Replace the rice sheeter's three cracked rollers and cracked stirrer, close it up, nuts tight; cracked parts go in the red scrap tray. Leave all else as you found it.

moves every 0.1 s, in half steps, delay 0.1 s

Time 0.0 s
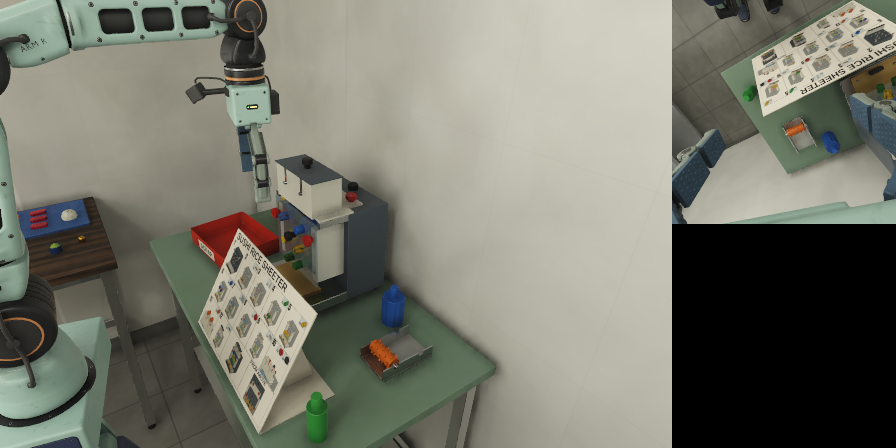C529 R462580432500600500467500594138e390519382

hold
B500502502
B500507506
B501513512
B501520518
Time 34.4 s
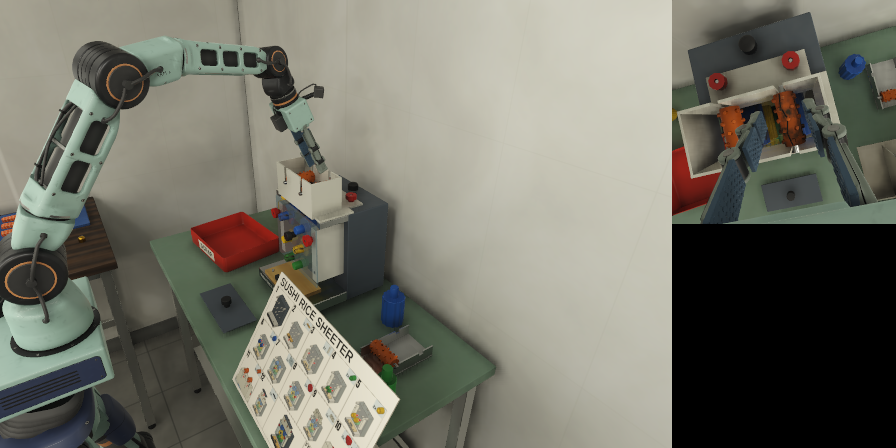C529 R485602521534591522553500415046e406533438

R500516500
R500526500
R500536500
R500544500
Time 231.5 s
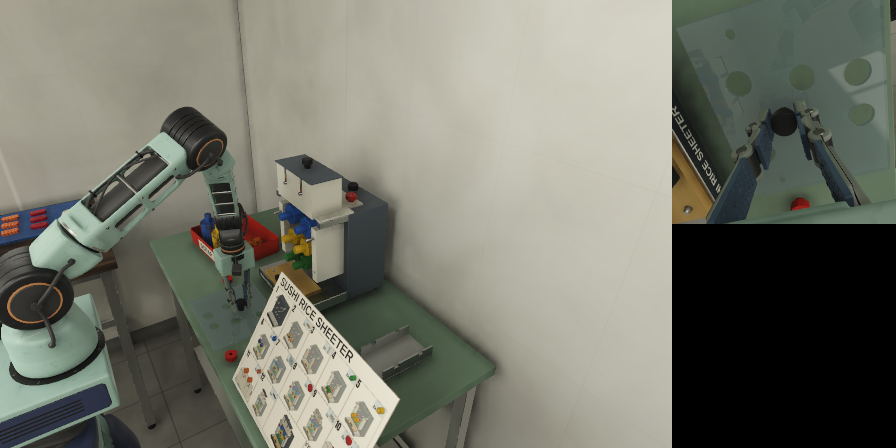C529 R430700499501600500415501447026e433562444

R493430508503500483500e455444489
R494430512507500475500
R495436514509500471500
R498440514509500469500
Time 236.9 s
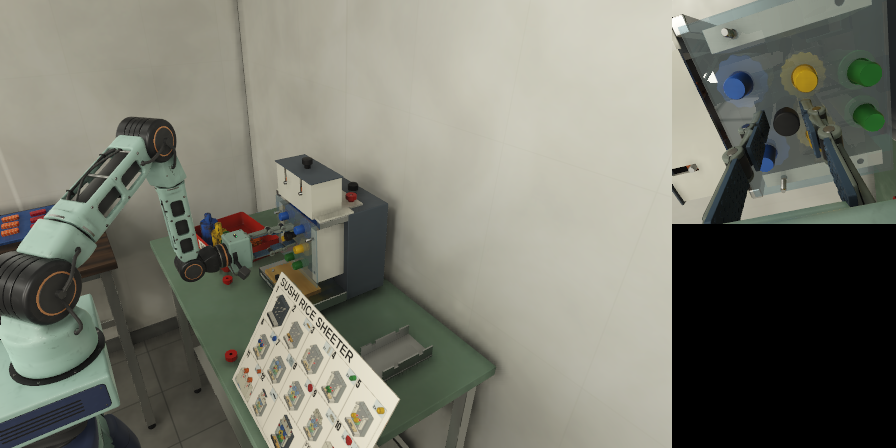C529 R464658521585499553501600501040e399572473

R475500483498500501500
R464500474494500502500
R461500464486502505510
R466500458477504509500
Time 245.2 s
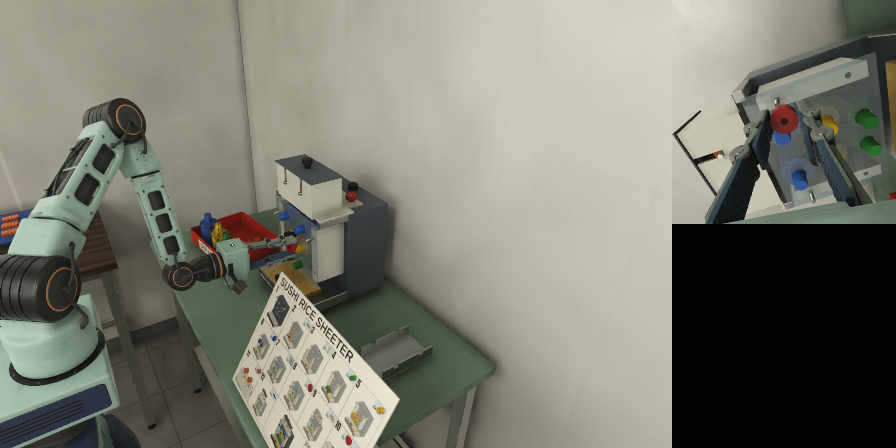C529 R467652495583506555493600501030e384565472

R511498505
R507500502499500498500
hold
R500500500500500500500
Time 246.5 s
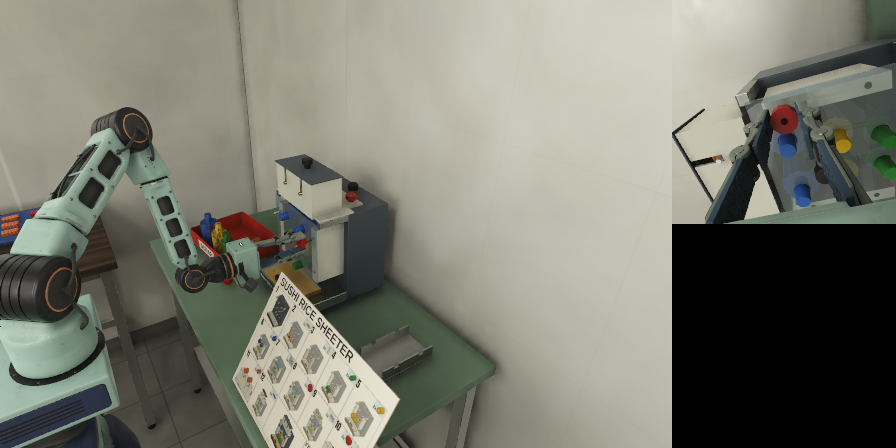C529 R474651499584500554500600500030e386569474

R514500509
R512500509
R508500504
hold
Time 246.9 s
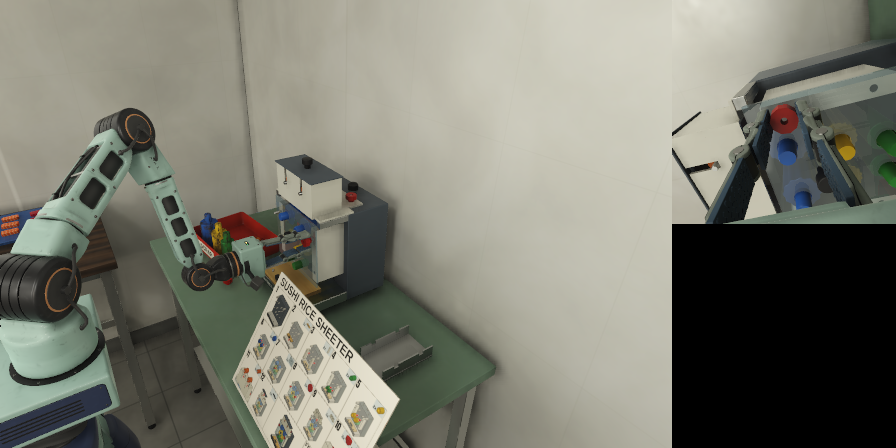C529 R476651500584500554500600500030e388569474

R502498503501500502504
hold
R502500503500500500500
hold
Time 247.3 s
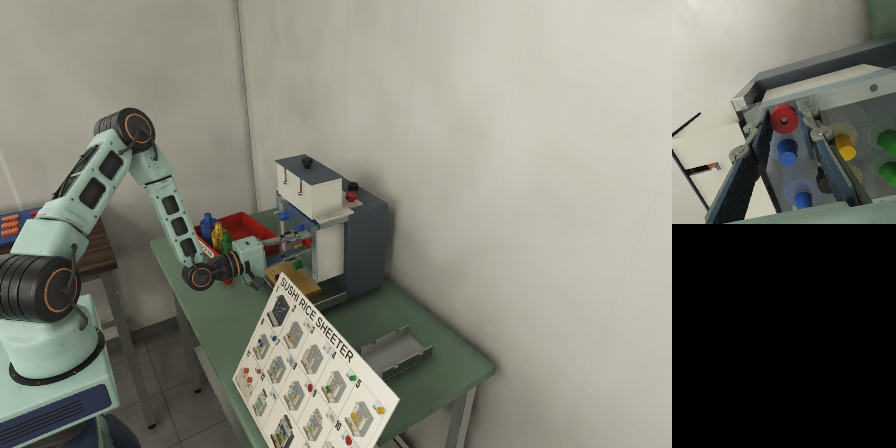C529 R476651500584500554500600500030e388569474

hold
R502500503542500526500
R502500503583500553500
R504500502599500564500
R504498502603500566500
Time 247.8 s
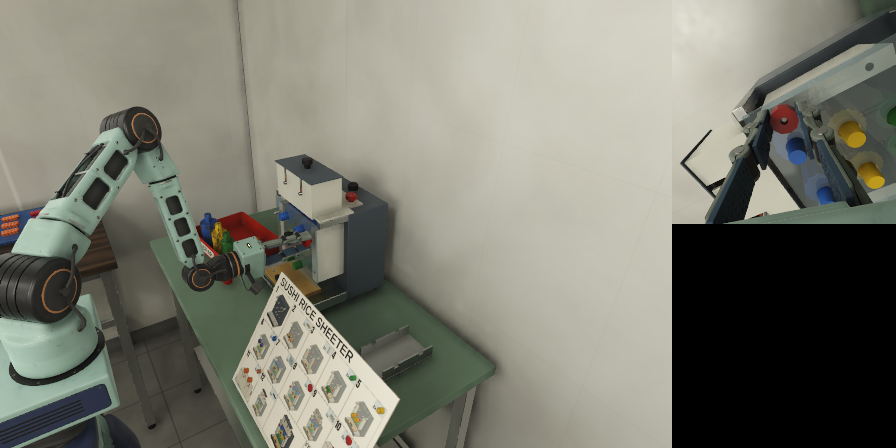C529 R476651500584500554481594529030e394567472

R504498502603500566500
R504498502603500566500
R504498502602500564500
R504496502602500564500
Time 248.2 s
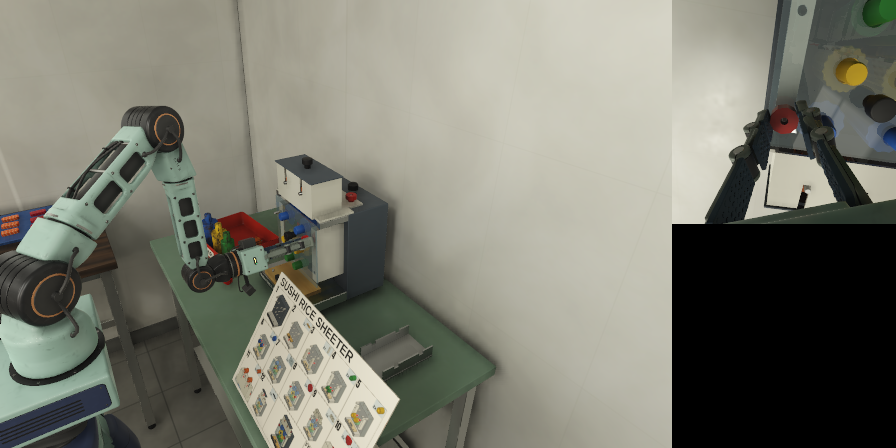C529 R476651500584500554447521582030e412564463

R504496502603500566500
R506496501602500564500
R506496501603502566500
R506496501603502566500
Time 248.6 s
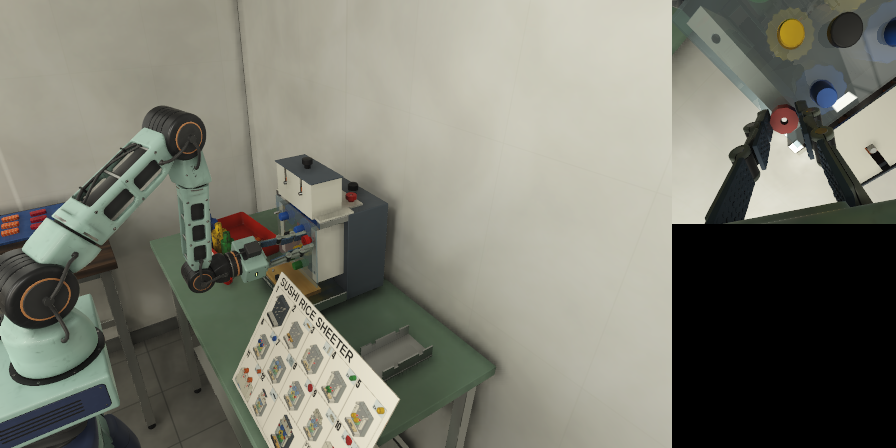C529 R476651501584501554458437565030e425564453

R506498501603500563500
R506498501603502563500
R507498500603502566500
R506498498602500564500
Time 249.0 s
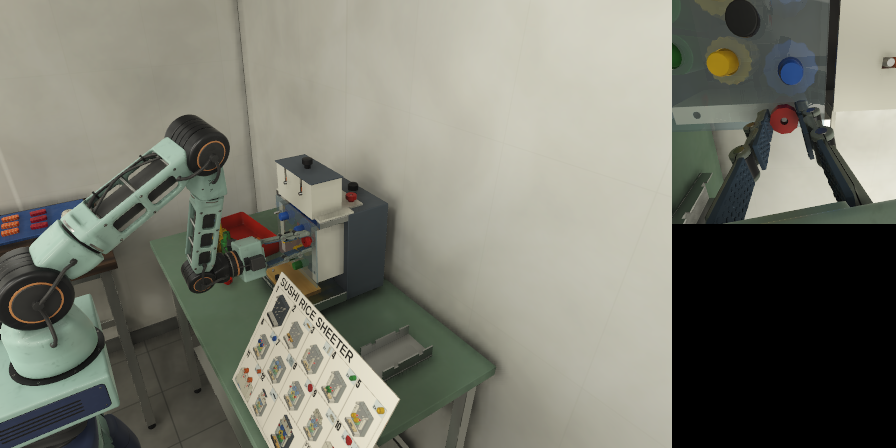C529 R476651501584500554501400500030e439568442

R506500498602500564500
R504500499603500566500
R504500499603502566500
R506500501602502564500
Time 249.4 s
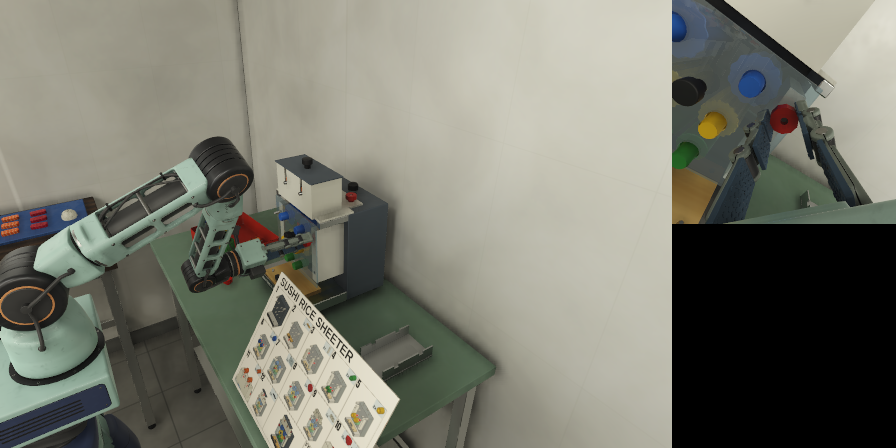C529 R476651501584500554539430441030e449575432

R506500501602500564500
R506500501597500561510
R506500501561502539500
R506500501523502515500
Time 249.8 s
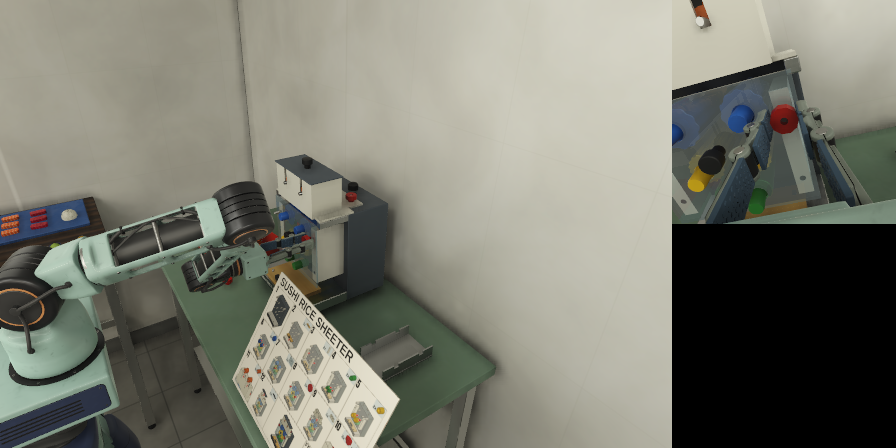C529 R476651501584500554554508416030e460590416

hold
R497500500495500496500e495490511
R499500498458500474500
R498500501421498449500
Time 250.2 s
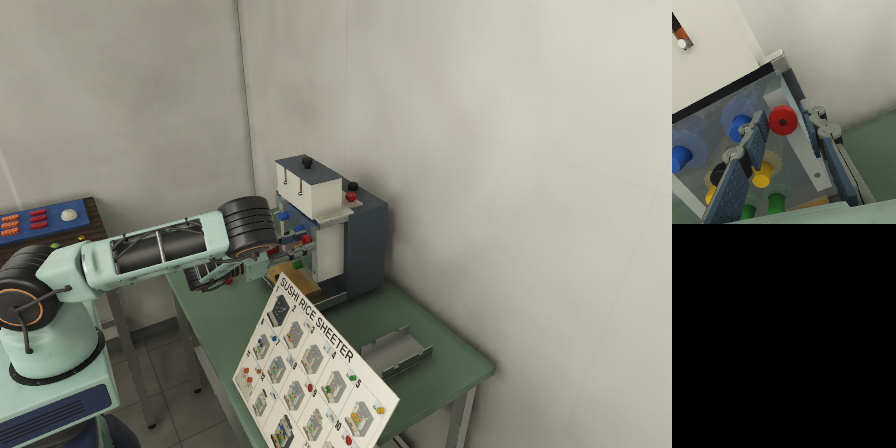C529 R477651501584500554553519417040e460592415

R498500501402500438500
R500500500398502436500
R500500500400502437500
R500500500400502437500
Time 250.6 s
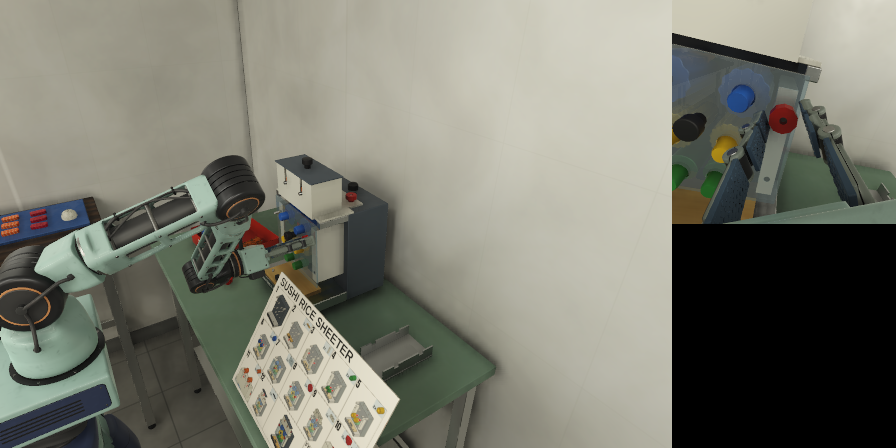C529 R477651501584500554541435436040e449575432

R500500500400500437500
R500500500399500437500
R499500498400502437500
R498500501398502436500
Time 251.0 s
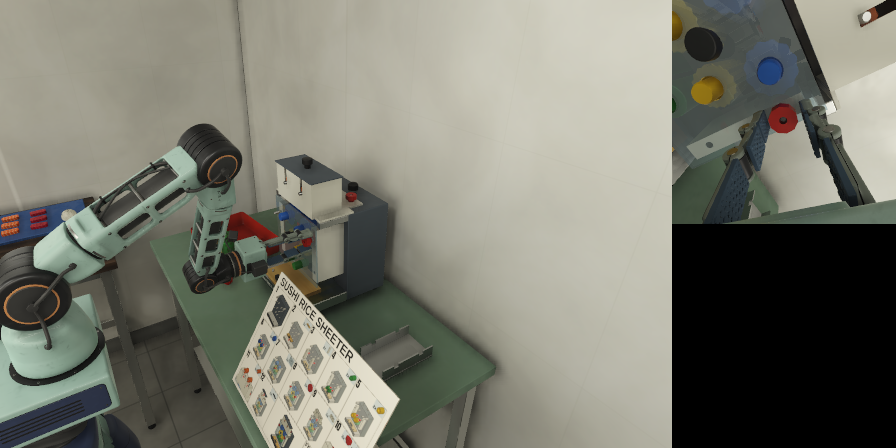C529 R477651500584500554498400503040e436567445

R498500501399502437500
R500500500400502437500
R500500500400500437500
R500500500398500436500
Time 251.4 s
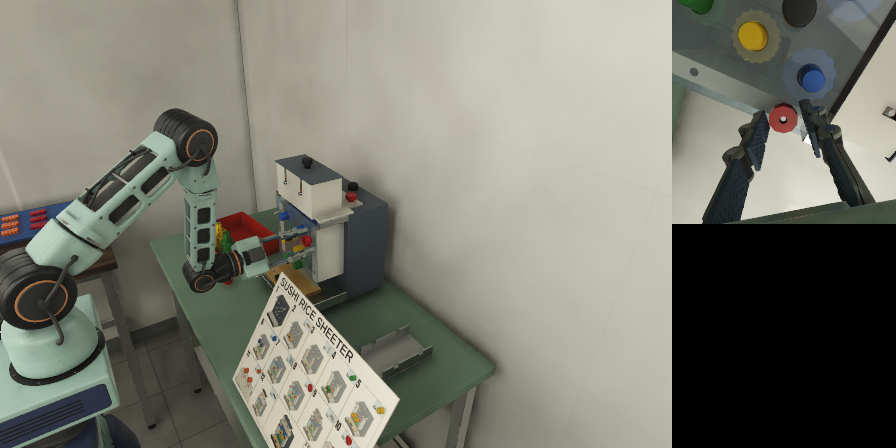C529 R477651501584500554457439567040e422563456

R499500498400502434500
R499502498400502434500
R500502500398500436500
R500500500400502437500
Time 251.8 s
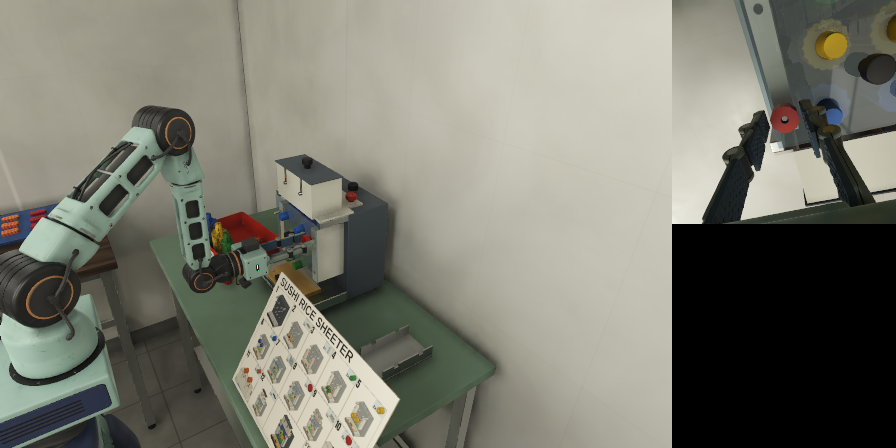C529 R477651500584499554446514583040e412564463

R498500501398502436500
R498500501398502436500
R499500498401500436500
R499500498406500440483
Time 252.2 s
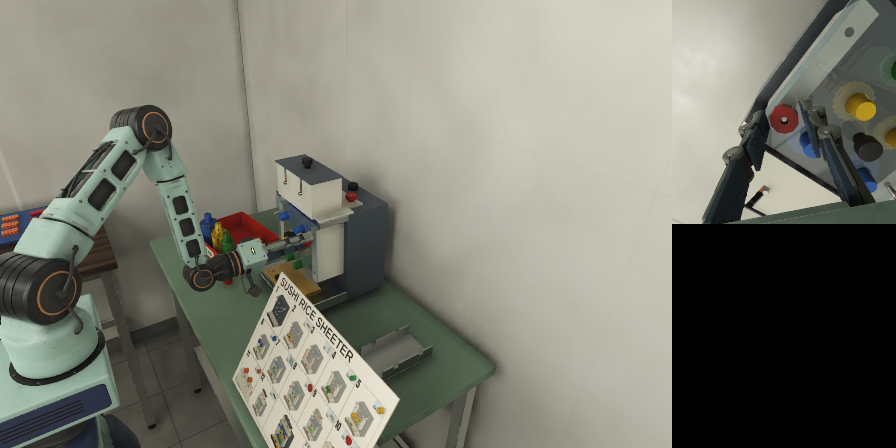C529 R477651501584500554477591535040e393567472

R500500500440502462500
R500500500479502485500
hold
hold
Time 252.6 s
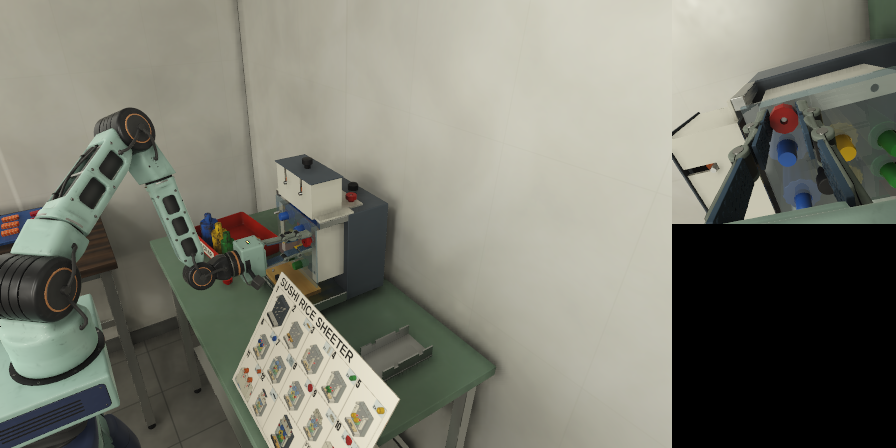C529 R477651501584500554500600500031e388569474

hold
R500498500508500504500
R500500500542500526500
R500500500579500551500
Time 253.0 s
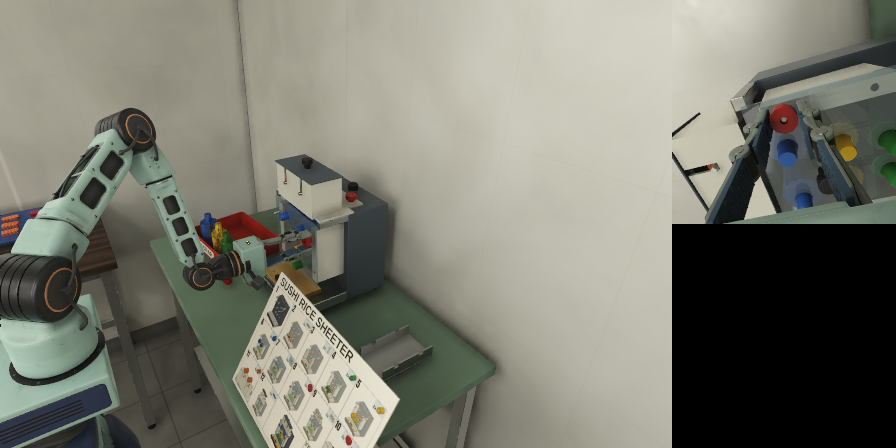C529 R477651501584500554496600506030e390568473

R502500499598500562500
R502500499602500564500
R502498499602500564500
R502498499603500566500
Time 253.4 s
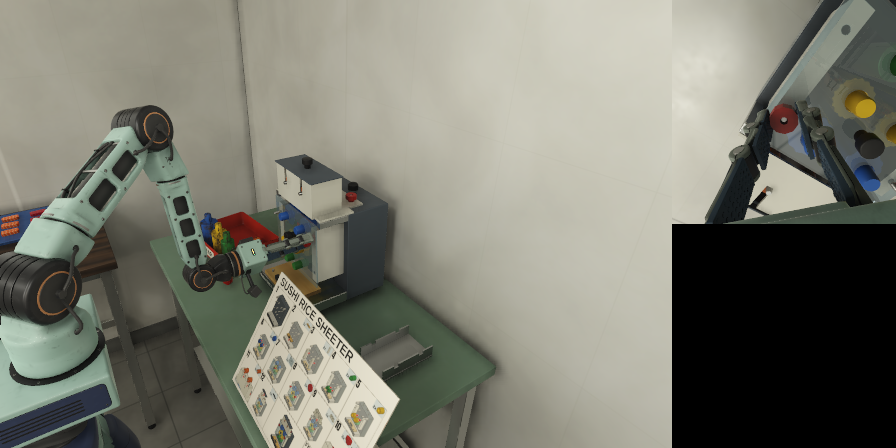C529 R477651501584500554457561567030e405564467

R502498499603500566500
R502498499600500566500
R502498499599500564500
R502498499600502563500
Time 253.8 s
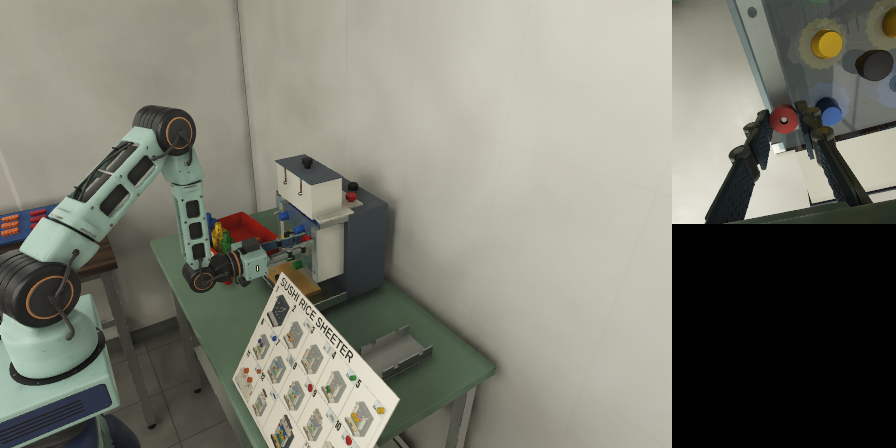C529 R477651501584500554447476582030e419563458

R502498499603502566500
R502498499603500566500
R502498499600500563500
R502498499602500564500
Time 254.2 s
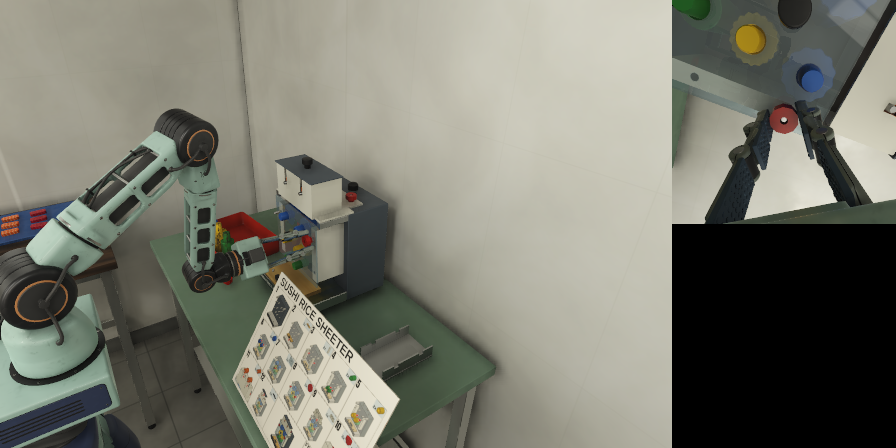C529 R477651501584500554477409536030e432566448

R502498499602500564500
R502498499602500564500
R502498499602500564500
R502498499602502564500
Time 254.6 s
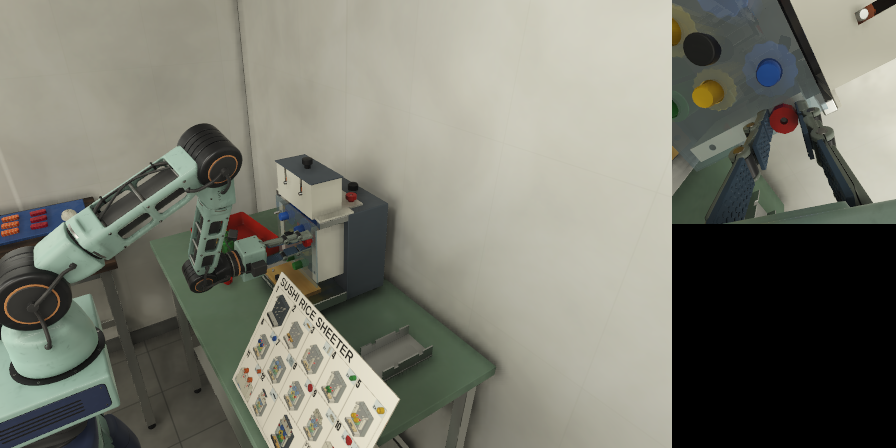C529 R477651501584500554524410463030e446572435

R502500499602502564500
R502500499602500564500
R502500499602500564500e550568426
R502498499595500559510
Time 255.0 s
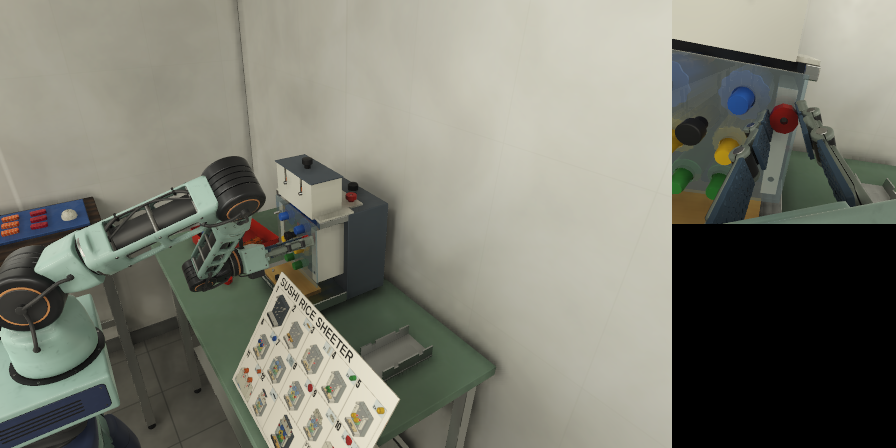C529 R477651501584501554553478418030e457585420

R502498499563500538500
hold
hold
hold
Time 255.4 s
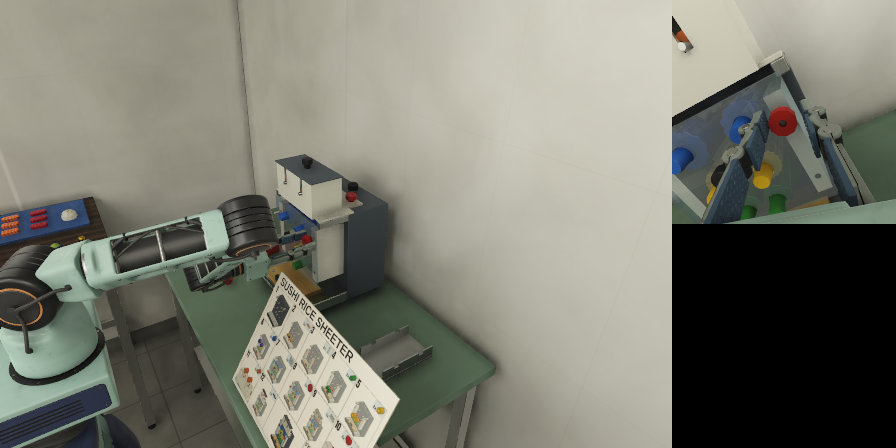C529 R477651501584500554553521418040e461592414

hold
R500502500458500474500e482462536
R498502501417500447500
R497498502401500436500
